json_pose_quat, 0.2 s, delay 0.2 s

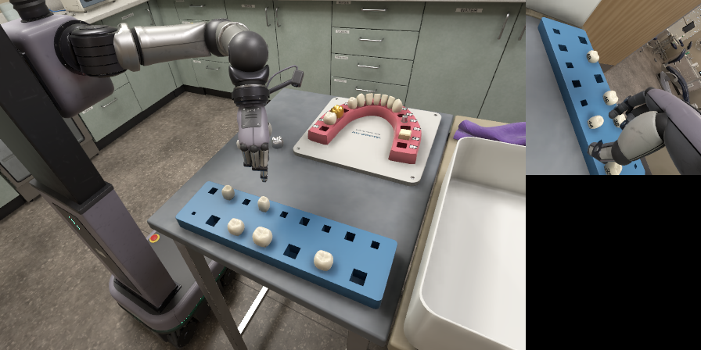R 31 -595 105, 0 1 -100, -88 -48 -1, 27, tips 13 12 105, 13 66 106, 6 37 62, -8 34 56. Base. Camera -313 -862 477, 58 46 -67, 52 -84 -13
{"arm": {"position": [0.031, -0.595, 0.105], "rotation": [0.005, -0.859, 0.511, 0.001], "gripper": 0.027, "thumb": [0.013, 0.012, 0.105], "index": [0.013, 0.066, 0.106], "middle": [0.006, 0.037, 0.062], "ring": [-0.008, 0.034, 0.056]}, "base": [0.000, 0.000, 0.000]}

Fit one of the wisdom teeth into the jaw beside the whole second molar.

{"arm": {"position": [-0.052, -0.588, 0.091], "rotation": [0.001, -0.758, 0.653, -0.001], "index": [0.013, 0.067, 0.106], "ring": [-0.008, 0.034, 0.055]}}
